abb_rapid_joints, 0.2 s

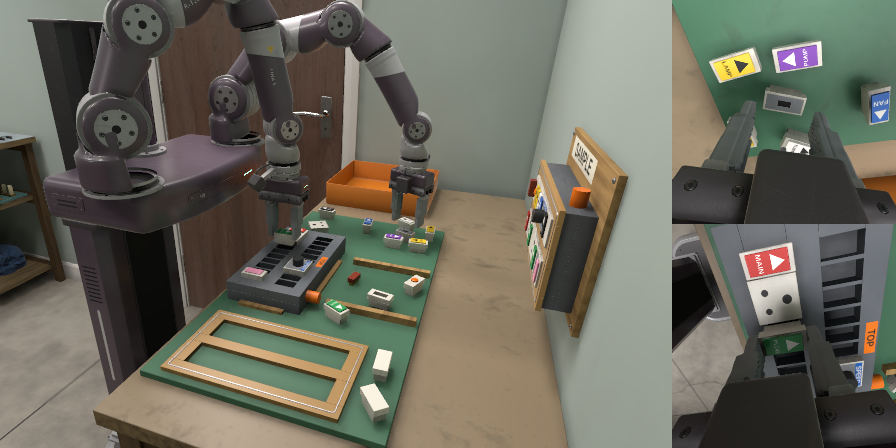R joints -47 21 26 119 -1 14 -42, 261 27 92, 0 -1 -100, 100 0 0, 44. L joints 8 39 24 84 0 33 -118, 491 248 73, -1 0 -100, -94 35 1, 55. Torso joints 718. Base. Camera 630 -747 481, -28 87 -40, 95 32 3
T_ROB_R: MoveAbsJ [-47.3,21.3,26.0,119.3,-1.0,13.7,-41.5], vmax, fine, tool0;
T_ROB_R: g_MoveTo 43.8;
T_ROB_L: MoveAbsJ [7.7,39.0,24.3,83.5,-0.3,33.4,-117.8], vmax, fine, tool0;
T_ROB_L: g_MoveTo 54.8;
Set_torso [718.1];
Set_base [0.0,0.0,0.0];

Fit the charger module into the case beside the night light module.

T_ROB_R: MoveAbsJ [-47.4,22.6,26.9,118.8,-1.2,12.0,-41.3], vmax, fine, tool0;
T_ROB_R: g_MoveTo 33.8;
T_ROB_L: MoveAbsJ [7.5,40.7,24.8,82.7,-0.2,32.0,-118.1], vmax, fine, tool0;
Set_base [0.1,0.0,0.0];
